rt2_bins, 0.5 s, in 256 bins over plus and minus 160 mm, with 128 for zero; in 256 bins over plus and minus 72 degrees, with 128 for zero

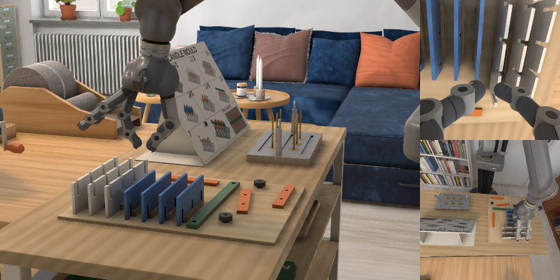R 660 299 919, 15 3 -99, 97 18 15, 10, tips 0 -18 176, 30 125 157, 0 15 178, -30 124 157. Camera -26 1428 1264, 41 -87 -26, -90 -43 -1

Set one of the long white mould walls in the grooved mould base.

0 142 171 105 128 128 122 239 128 128 128 128 128 128 128 128 128 128 128 128
